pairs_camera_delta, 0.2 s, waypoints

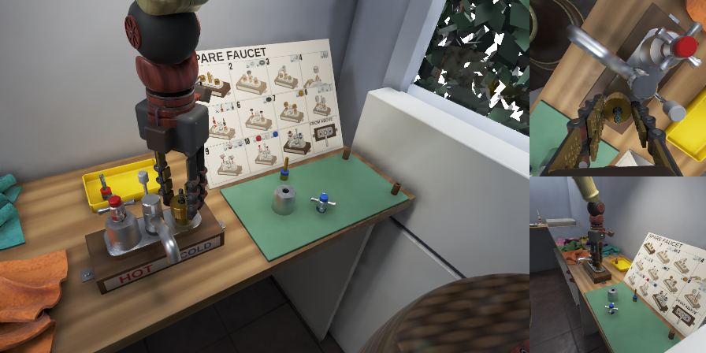R -145 39 550, -9 78 62, -94 -27 20, 39. Camera 1350, 9 -78 -62

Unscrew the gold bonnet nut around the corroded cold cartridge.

position x=+0 y=-1 z=+1 rotation rx=+1.9 ry=-14.1 rz=-11.0 grip=+15
